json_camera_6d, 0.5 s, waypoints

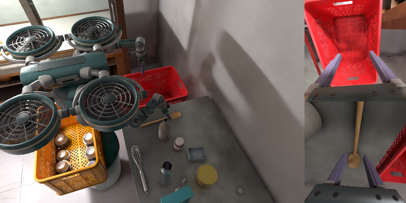R 109 91 1377, 34 47 82, -34 -75 57, 45. L -80 -244 1481, -1 61 80, -29 -76 58, 80. Camera 1192, 1 -61 -80
{"right": {"position": [0.109, 0.091, 1.377], "rotation": [-0.877, 0.473, 0.089, -0.345, -0.747, 0.569], "gripper": 0.045}, "left": {"position": [-0.080, -0.244, 1.481], "rotation": [-0.956, 0.231, -0.183, -0.295, -0.761, 0.578], "gripper": 0.080}}

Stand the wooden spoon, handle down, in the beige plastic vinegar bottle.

{"right": {"position": [0.108, 0.108, 1.399], "rotation": [-0.878, 0.469, 0.091, -0.341, -0.748, 0.569], "gripper": 0.005}, "left": {"position": [-0.080, -0.244, 1.482], "rotation": [-0.956, 0.231, -0.183, -0.294, -0.761, 0.578], "gripper": 0.080}}
